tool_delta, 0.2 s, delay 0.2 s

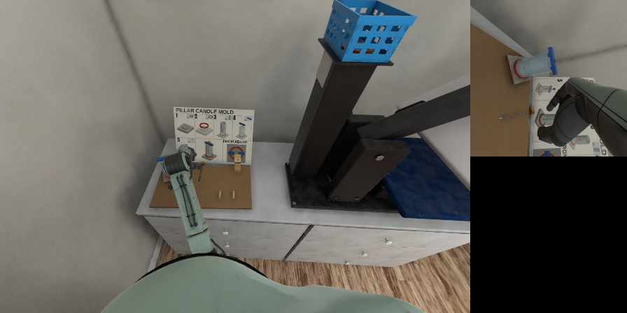R -189 679 561, 44 81 39, -68 1 74, 24, tips 19 26 149, 20 86 150, 8 52 90, -14 48 80. Base. Camera 814, 0 75 66, 100 0 0

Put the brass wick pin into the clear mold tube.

R484524521480501473501t500500500i500499500m500500499r500500500 B500500500
